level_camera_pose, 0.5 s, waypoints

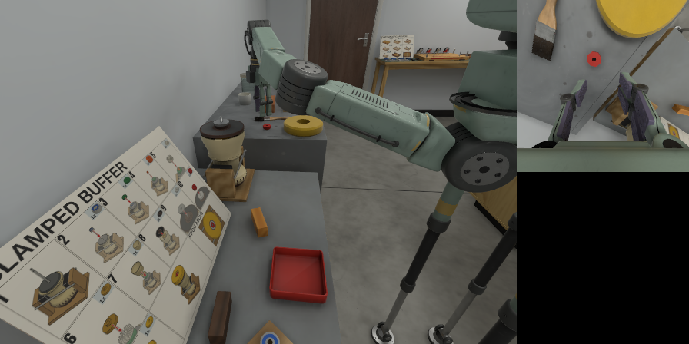R 1 278 894, 0 100 0, 45 0 -89, 53. Camera 470, -2 52 85, 100 4 0
R500569474500600500545500411053

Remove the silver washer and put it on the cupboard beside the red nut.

R479549437500600500545500411059
